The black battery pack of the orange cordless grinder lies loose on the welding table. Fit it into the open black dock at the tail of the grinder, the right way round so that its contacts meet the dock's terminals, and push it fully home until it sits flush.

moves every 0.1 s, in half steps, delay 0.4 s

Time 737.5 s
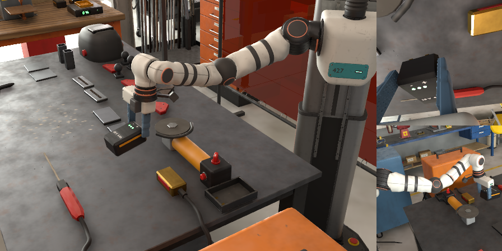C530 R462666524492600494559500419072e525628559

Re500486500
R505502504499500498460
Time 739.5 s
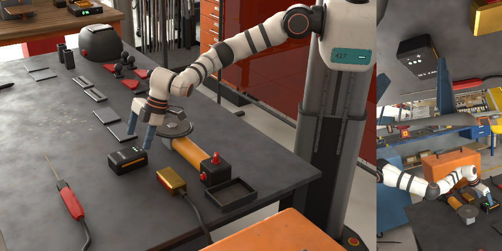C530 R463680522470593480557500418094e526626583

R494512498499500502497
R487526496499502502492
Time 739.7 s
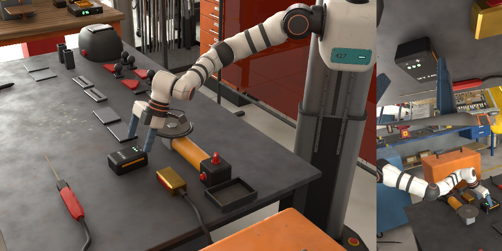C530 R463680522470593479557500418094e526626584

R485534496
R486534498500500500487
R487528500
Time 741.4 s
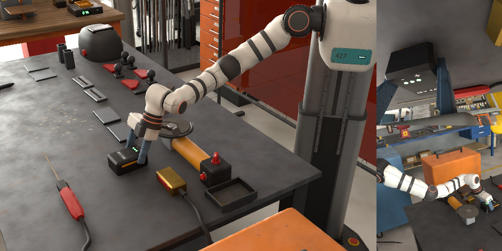C530 R457689521470593479556499417072e529633574

hold
hold
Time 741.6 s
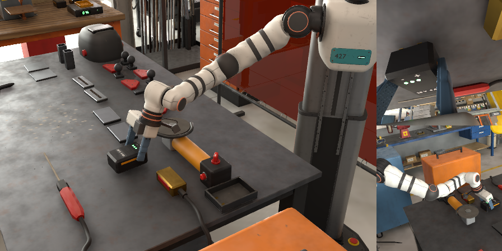C530 R457686521470593479556499417072e528631577

R502494501501500502500
hold
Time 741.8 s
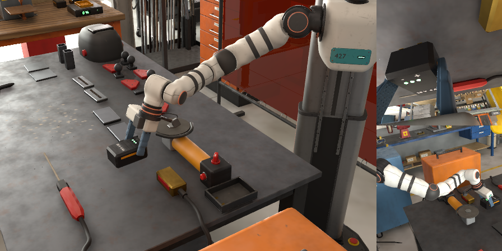C530 R457681521470593479556499417072e527629578

R503492503
R504490501501498504500
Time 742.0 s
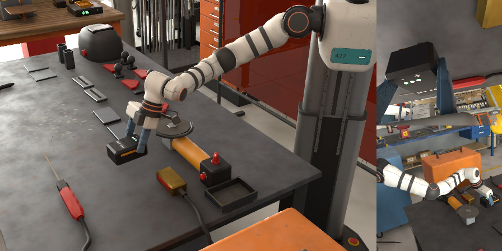C530 R457681521470593478556499417072e527629578

R509484490503488505500
R516476475507476504500
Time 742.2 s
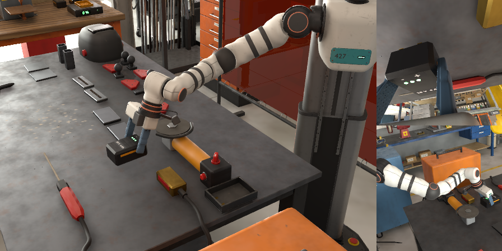C530 R457681521470593479556500417072e527629577

R522468461512462503500
R529466450513450506500
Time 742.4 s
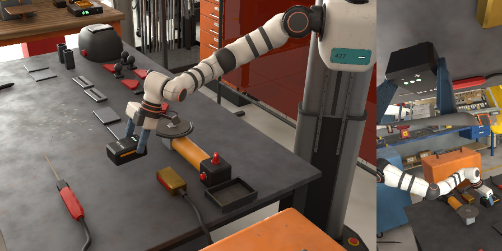C530 R457681521470593479556500417072e527629578

R533468451511448505500
R531470457509448505500
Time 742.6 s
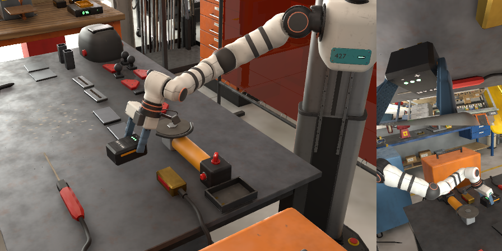C530 R458679520470593479561502421072e527630575

R532474461508446507500
R534476462507444506500
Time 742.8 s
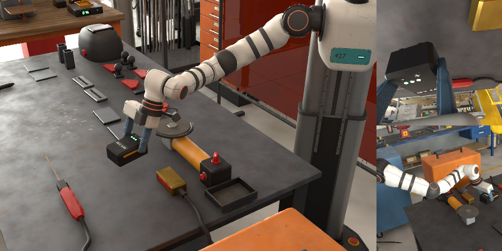C530 R460676515473594478574506433072e528630569

R537480465505444506500
R539482468505444506500
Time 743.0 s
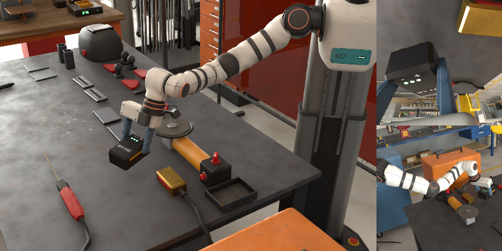C530 R465673508478595477589509455072e529630564

R538484469505444504500
R538486471505444504500
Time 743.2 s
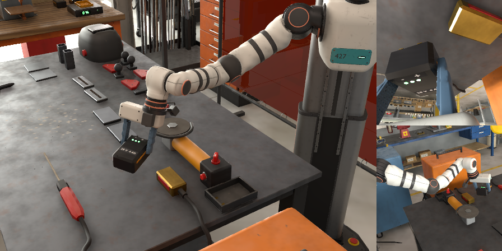C530 R467671505481595476595512470072e530630560

R539490474503444503500
R538492476503444503500
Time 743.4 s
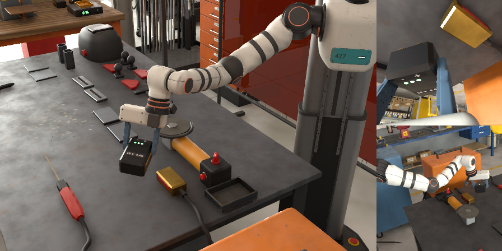C530 R471670500485596475599513492072e531630558

R540492478503442503500
R541494481503442503500
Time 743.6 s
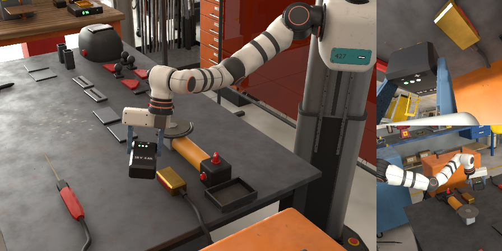C530 R475669497491596475598513514072e532629553

R540496483503444503500
R538496484501444502500
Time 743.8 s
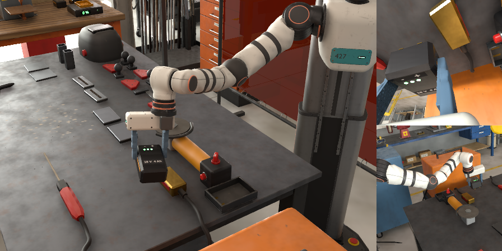C530 R479669494496597475592513536072e534628550

R540498485501444502500
R539502487503444503500
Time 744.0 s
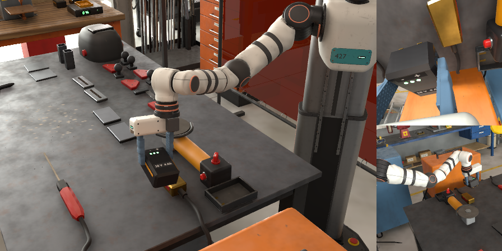C530 R483668491501597477581512557072e535628547

R539502488505442504500
R541502489504442501500
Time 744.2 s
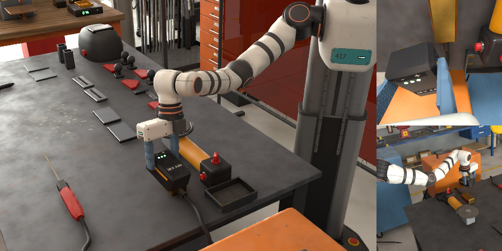C530 R488669489505598480567511574072e537627544

R540502491504444501500
R538504492503444503500
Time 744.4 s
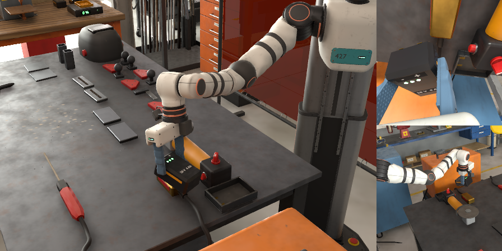C530 R492669487508598483549511587072e539626540

R540506493503444503500
R540506493503444503500
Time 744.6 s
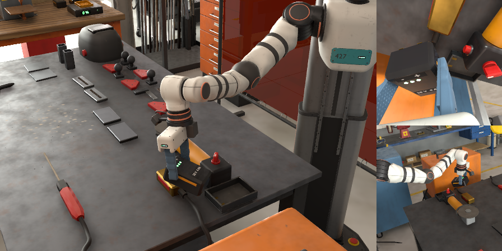C530 R496670486510599489527508596072e541626537

R537506494503446503500
R535506496503450503500
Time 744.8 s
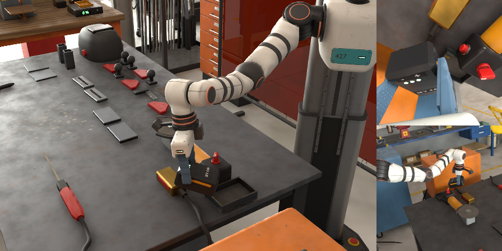C530 R500671485512599494505506600072e544626535

R526502497501462502500
R519500499499476502500
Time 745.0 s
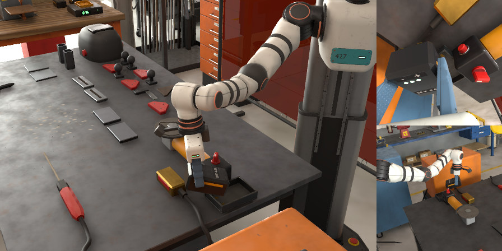C530 R504673484511599498483504599072e546627533

R510496501500490500500
hold
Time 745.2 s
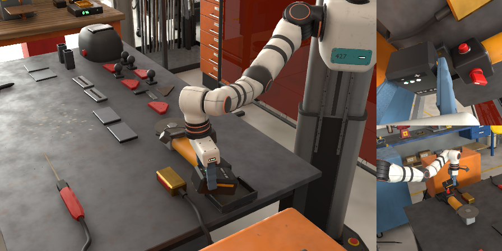C530 R508674483508600503458500591072e549628532

R504494501499500498500
hold
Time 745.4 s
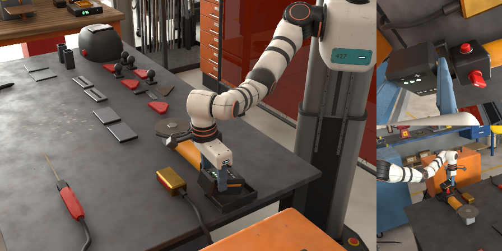C530 R510675482507600504451500587072e550630532

R503496505499500498500
R502500513
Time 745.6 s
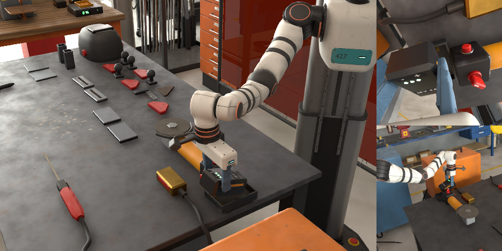C530 R510675482506600505449499586072e551629531

R500506523497498497500
R501514519
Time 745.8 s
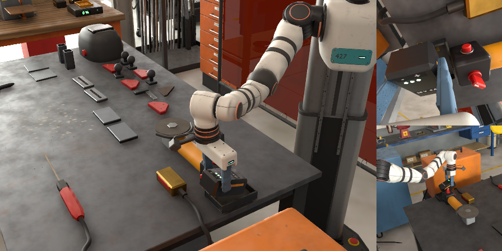C530 R510675482507600505448499586072e551629531

R503520511
R507522504
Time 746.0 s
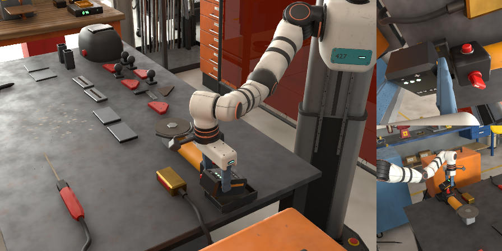C530 R510675483507600505448500586072e550630532

R508520502
R507514504
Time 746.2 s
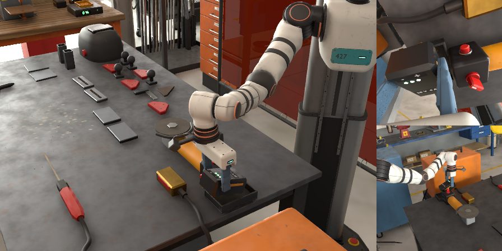C530 R510677485508600504448501585072e549633535

R505510504
hold
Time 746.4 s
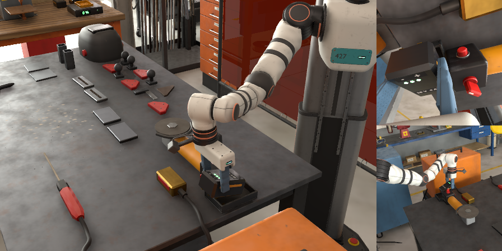C530 R510680486508600504448501585072e550634535

hold
hold
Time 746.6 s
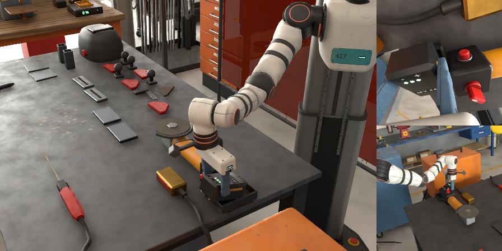C530 R510683486508600504448501585072e550635536

R504500501500500500513
hold
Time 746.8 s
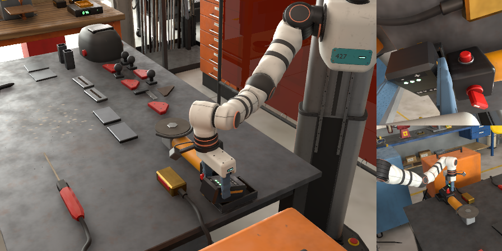C530 R510684486508600504448501585072e550634536

hold
R501500502
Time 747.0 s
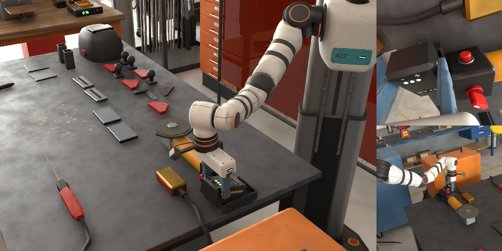C530 R511684486508600504448501585072e550634536

R498500501498500501500
R493496502496500505500
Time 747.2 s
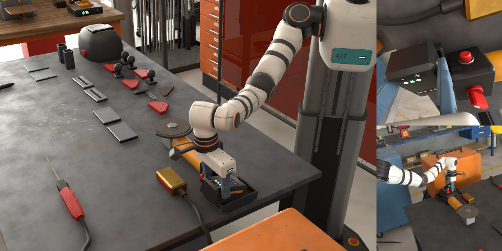C530 R511684486508600505448500585077e551634535

R487492500493500508500
R481490494490502514500
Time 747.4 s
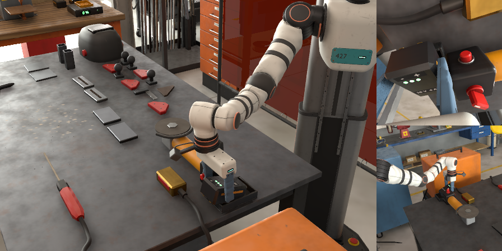C530 R511684486508600504448501585085e550634535

R478490489489502518500
R481492488491500518500
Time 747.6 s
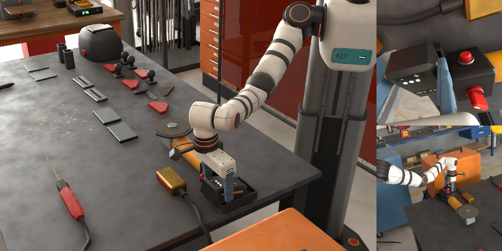C530 R510684486507600503448501585085e550635536

R488494490492500514500
R497496495
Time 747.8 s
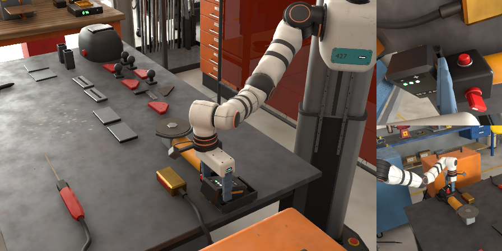C530 R508684486503600500448502585085e550636538

hold
hold
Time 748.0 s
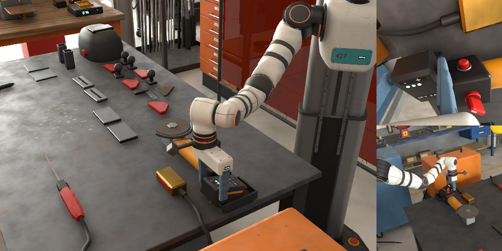C530 R505683484496600496448501586085e550637538

R502496499502498501493
R504496495504498501460
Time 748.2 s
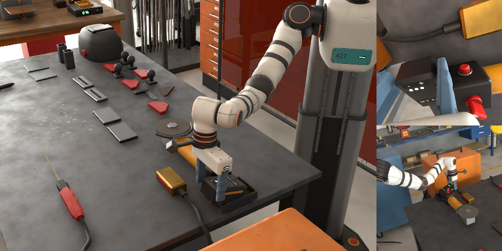C530 R504682483492599494448501586085e550638539

R506496495502500501460
R504498499500500500460
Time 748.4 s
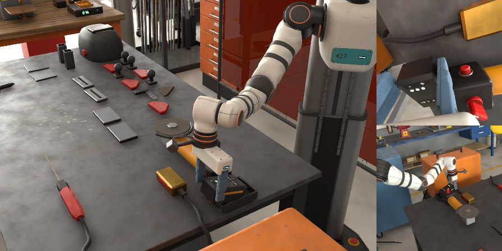C530 R504682483492599493448501586085e550638539

R502498501500500500490
R503498503500500500490
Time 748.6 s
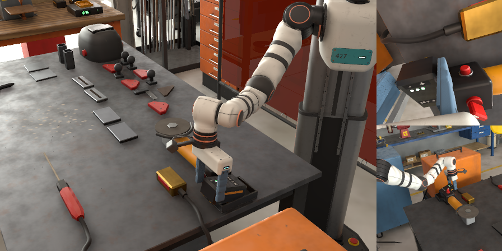C530 R504682483492600494448500585076e551637537

R510500507501500498490
R518502511503502497500
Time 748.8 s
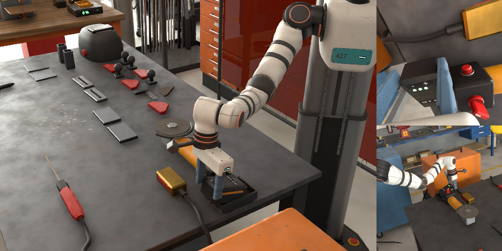C530 R504682482492600495447500585072e551637537

R523502515503502497500
R525502516504500495500
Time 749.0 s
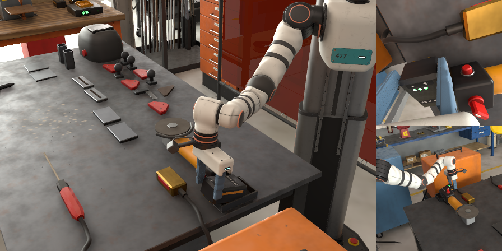C530 R504682482492600495447500585072e551637537

R521502512504500495500
R518502509503500497500
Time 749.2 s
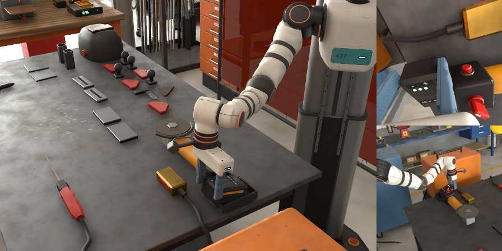C530 R505682483493600496447500585072e551638538

R512502508504500495500
R507504504504500495500
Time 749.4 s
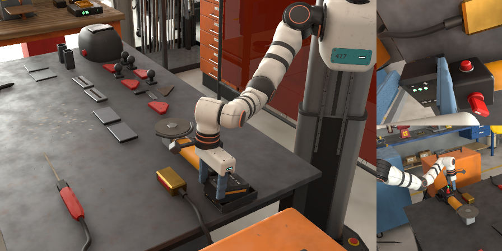C530 R508683484495600497448500585072e552640540

R501506502504500493500
R500510500508500488500
